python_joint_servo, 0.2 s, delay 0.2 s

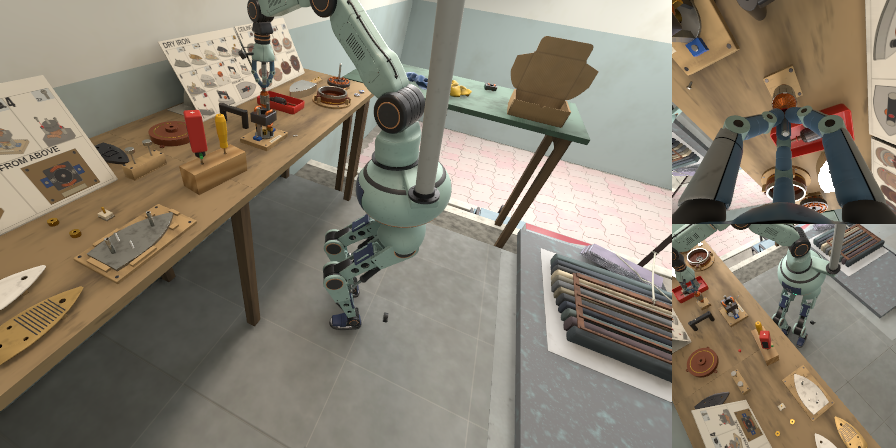R joints 41 36 69 7 68 34, 444 -391 963, 0 1 -100, 22 -98 -1, 2, tips 0 -9 146, 10 5 146, -7 4 146. Torso joints 220. Base. Camera 193 950 1412, -7 -75 -66, -99 0 10
arm.servo_j([0.722, 0.624, 1.198, 0.129, 1.195, 0.587])
arm.gripper.move(0.002)
arm.move_thumb(0.000, -0.009, 0.146)
arm.move_index(0.010, 0.005, 0.146)
arm.move_middle(-0.007, 0.004, 0.146)
torso.move(0.220)
base.move(0.000, 0.000, 0.000)

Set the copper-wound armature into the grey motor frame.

arm.servo_j([0.730, 0.573, 1.120, 0.125, 1.325, 0.596])
arm.gripper.move(0.000)
arm.move_thumb(0.000, 0.002, 0.141)
arm.move_index(-0.004, -0.002, 0.138)
arm.move_middle(0.006, -0.003, 0.138)
